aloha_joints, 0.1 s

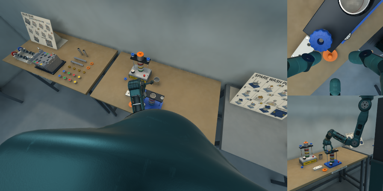R joints -28 6 110 -15 -79 -160, 436 154 198, 0 0 -100, -100 -9 0, 50, tips 0 -33 152, 28 16 152, -29 17 152. Torso joints 844. Base. Camera 90 18 919, 43 13 -89, 29 -96 0
[-0.480, 0.112, 1.921, -0.256, -1.384, -2.785, 0.34, 0.000, -0.033, 0.152, 0.028, 0.016, 0.152, -0.029, 0.017, 0.152, 0.844, 0.000, 0.000, 0.000]

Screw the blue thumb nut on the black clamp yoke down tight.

[-0.416, 0.166, 1.855, -0.216, -1.355, -2.837, 0.34, 0.000, -0.032, 0.152, 0.028, 0.017, 0.153, -0.029, 0.017, 0.152, 0.844, 0.000, 0.000, -0.001]
